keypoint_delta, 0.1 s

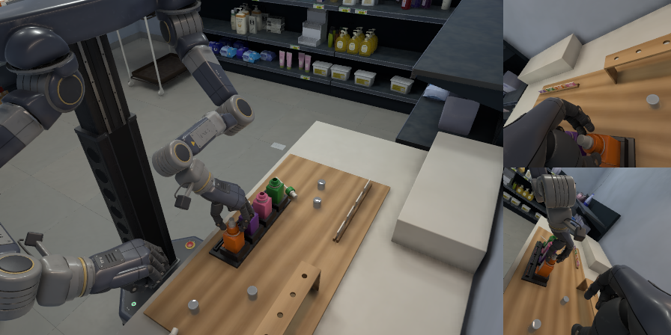R -213 574 405, 27 94 21, 75 -34 56, 25, tips 15 19 125, 15 74 126, 6 44 74, -10 40 66, -22 39 59. L -82 685 624, 0 100 0, -100 0 -3, 30, tips 15 -25 124, 23 -70 126, 6 -70 125, -10 -40 66, -21 -39 60. Base. Camera 803, -3 63 78, 100 5 0

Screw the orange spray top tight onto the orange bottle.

R500500501504498501497501496t500500500i500500500m500500500r500500500l501500499 L500501499508499499490499508t500495499i500505500m500504500r500500500l500499500 B500500500
